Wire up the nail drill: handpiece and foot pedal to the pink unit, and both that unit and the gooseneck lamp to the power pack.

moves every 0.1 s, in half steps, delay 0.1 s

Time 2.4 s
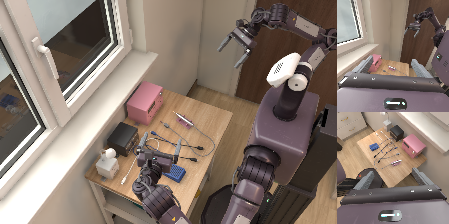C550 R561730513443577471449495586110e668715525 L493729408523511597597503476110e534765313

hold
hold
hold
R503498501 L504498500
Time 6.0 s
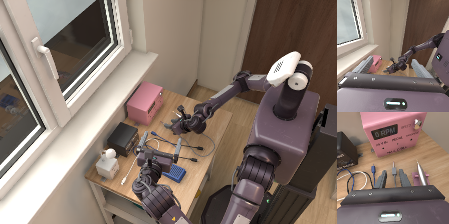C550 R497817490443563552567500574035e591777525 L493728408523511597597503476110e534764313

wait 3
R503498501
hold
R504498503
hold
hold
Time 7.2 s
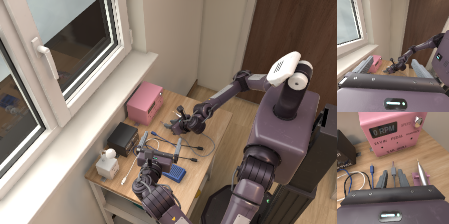C550 R496819491443564552567500574024e591776526 L493728408523511597597503476110e534764313

R490528515
R492522511
R495514507
R497506504
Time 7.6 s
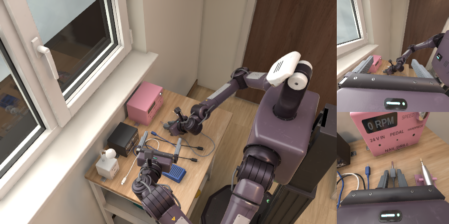C550 R494825494443564552567500574024e588773527 L493728408523511597597503476110e534764313

R501502502
hold
R503500501
R503500501500500500476
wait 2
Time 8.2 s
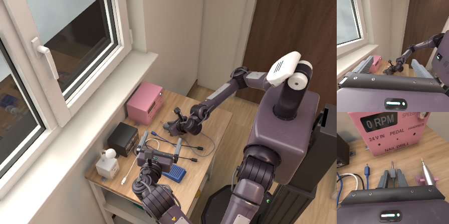C550 R493826494443564552567500574024e587772527 L493728408523511597597503476110e534764313

hold
hold
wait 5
R503492501
R503482501
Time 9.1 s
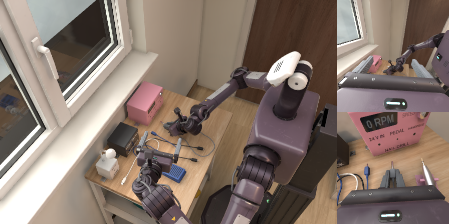C550 R493826494443564552567500574015e587773527 L493728408523511597597503476110e534764313

R504466507500496500500
R508454514500492500500
R517450532500488500500
R524454548500484500500
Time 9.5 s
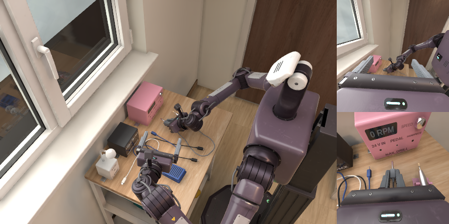C550 R494819496442564550565500576015e591774528 L493728408524511597597503476110e534764313

R530468566500480500500
R528486576500480500500
R517504575501480502500
R504518569500482500500
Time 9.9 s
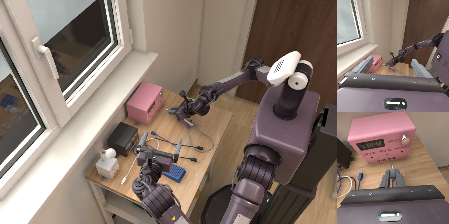C550 R500812509435564541554500584015e606766538 L493728408523511597597503476110e534764313

R493518554500486500500 L502500499
R486514537498490501500
R488508520
R495500507501498502500
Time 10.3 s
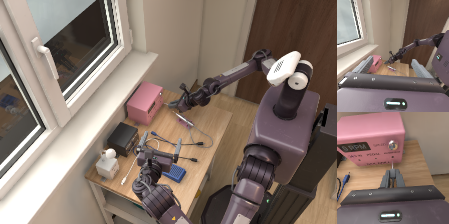C550 R498816521431564534544500590015e613757542 L493728408523511597597503476110e534764313

hold
hold
hold
R500500500
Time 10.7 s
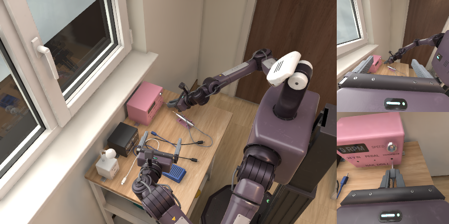C550 R497816522430563533543500590015e613757542 L493728408523511597597503476110e534764313

hold
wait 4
R501498502
R496498502
R493498504
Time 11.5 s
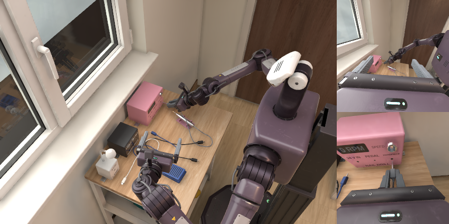C550 R497817522430564533543500590015e613757542 L493728408523511597597503476110e534764313

R491498505
R491498505
R491498505
R491498505
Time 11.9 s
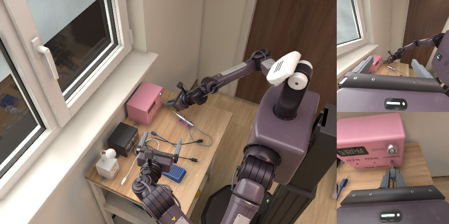C550 R495816523430563533543500590015e611757542 L493728408523511597597503476110e534764313

R493498504
R493498504
R491498505
R491498505
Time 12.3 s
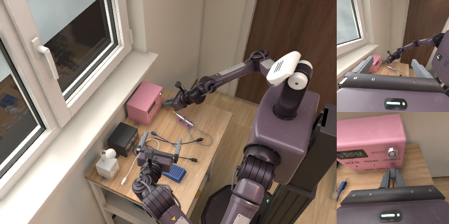C550 R493817524430564533543500590015e610758542 L493728408523511597597503476110e534764313

R490498506
R488498507
R488498507
R488498507
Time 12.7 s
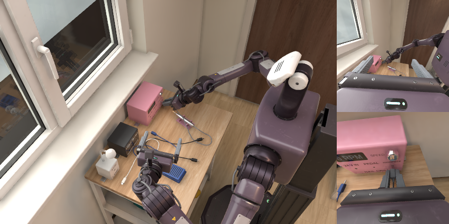C550 R491817525431564533543500590015e608758541 L493728408523511597597503476110e534764313

R486498508
R483498510
R479498512
R481498511
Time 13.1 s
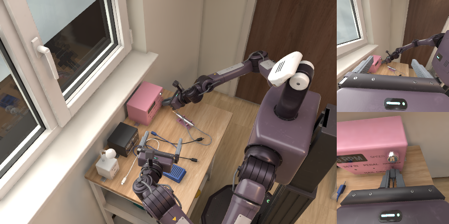C550 R490816526431564533543500590015e607759541 L493728408524511597597503476110e534764313

R484498509
R488498507
R491498505
R497498502
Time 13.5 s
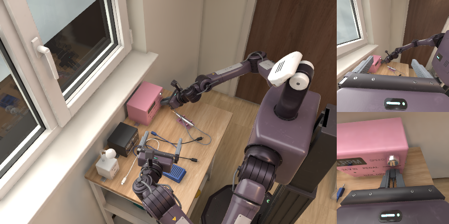C550 R488817526431564534543499590015e606759541 L493728408523511597597503476110e534764313

R501498502
R504498500
R505498497
R505498497
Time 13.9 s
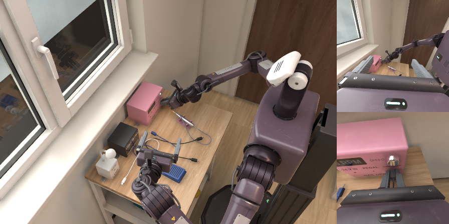C550 R488817526431564533543500590015e606759541 L493728408523511597597503476110e534764313

hold
hold
hold
R503498501
hold
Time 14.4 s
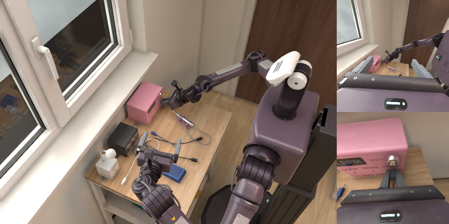C550 R488817526430563534543500590015e607759541 L493728408523511597597503476110e534764313

hold
hold
R504498500500500500510
R506498499
R508498498
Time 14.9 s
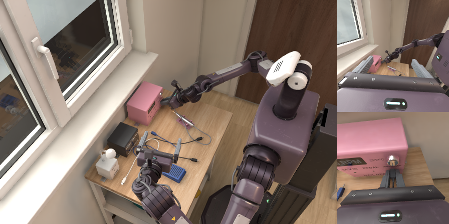C550 R488817526430564533543500590015e607759541 L493728408523511597597503476110e534764313

hold
hold
hold
hold
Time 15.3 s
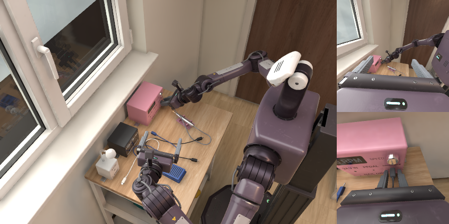C550 R489816526430563533543500590025e607759541 L493728408524511597597503476110e534764313

hold
hold
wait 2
R505490497
R512482493
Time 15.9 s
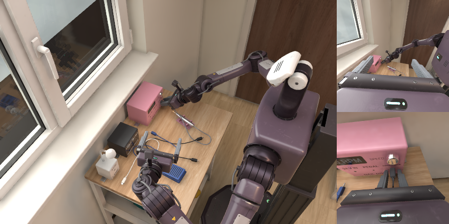C550 R489816526430564533543500590025e607759541 L493728408523511597597503476110e534764313

R524472482500502500500
R537464468501504502509
R541464445502504504500
R539472426502504504500
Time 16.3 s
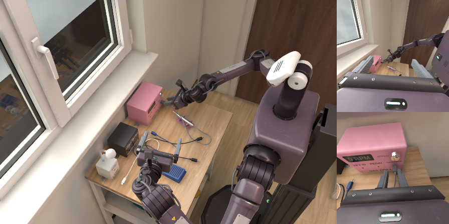C550 R495810520430563535545500590025e610757542 L493728408524511597597503476110e534764313

R531484412502506504500
R518490405502508504500
R502498401502506504500
R488504404502506504500
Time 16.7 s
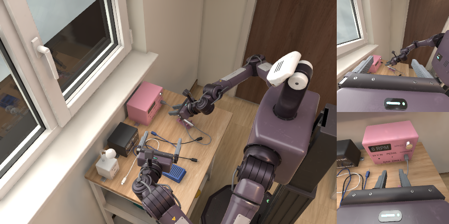C550 R500806500430560539548500588034e606763539 L493728408523511597597503476110e534764313

R469512412502506504500
R455522422502506504500
R442530445502506504500
R439534468502506504500
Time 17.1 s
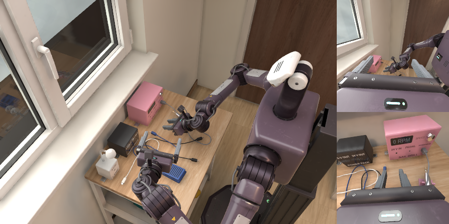C550 R492810482431558543552500585034e587769529 L493728408523511597597503476110e534764313

R451530486
R471520498
R489510504499500503500
R499502503
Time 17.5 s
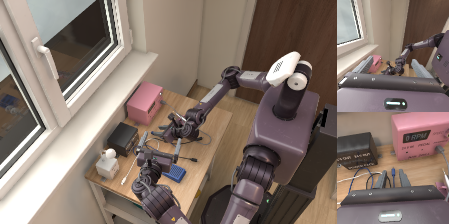C550 R482816479431556545555500584034e575767523 L493728408523511597597503476110e534764313

R503498501500500500500
hold
hold
hold
R497506504500500500490
